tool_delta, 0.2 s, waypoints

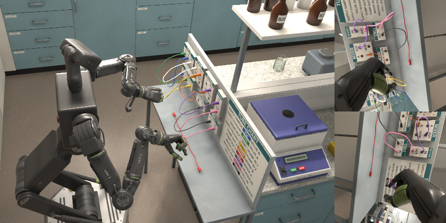R 157 1227 1109, 65 60 -47, 58 0 81, 12, tips 15 28 124, 15 66 125, 7 43 74, -10 40 66, -22 40 59. L 34 1226 1517, 28 59 76, -94 -1 35, 11, tips 15 -28 124, 15 -65 126, 6 -43 74, -10 -40 66, -21 -39 59. Base. Camera 1373, 5 66 75, 100 -7 0

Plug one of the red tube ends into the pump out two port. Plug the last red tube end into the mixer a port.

R519508522513500510499t500500500i500500500m500500500r500500500l500500499 L519495519492500494501t500500500i500500500m500500500r500500499l500500500
